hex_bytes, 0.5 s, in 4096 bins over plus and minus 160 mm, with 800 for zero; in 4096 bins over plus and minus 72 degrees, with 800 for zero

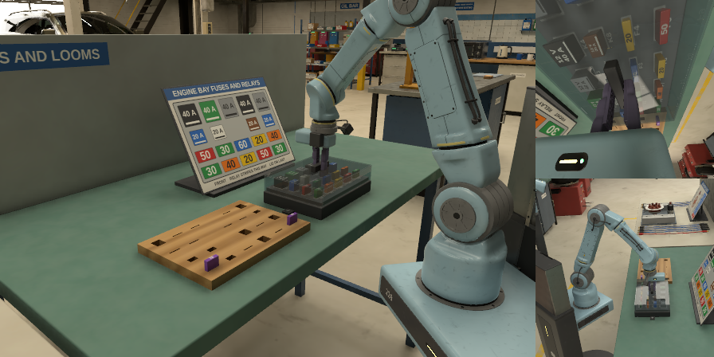R 146 335 1087, 0 100 1, 78 0 -63, 14. Base. Camera 429, 0 33 95, 100 0 0

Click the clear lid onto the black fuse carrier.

7FE80180C7FD8037FD614800800800
